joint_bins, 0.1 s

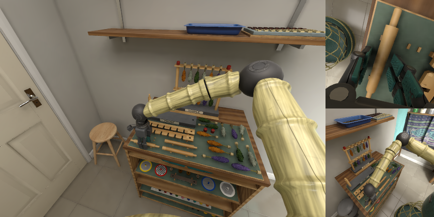R joints 108 1 63 102 105 62 6, 584 228 29, -1 0 -100, 100 -5 -1, 42. Torso joints 644. Camera 135 18 646, 78 17 -60, 21 -98 0

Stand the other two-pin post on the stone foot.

128 128 128 128 128 128 128 24 128
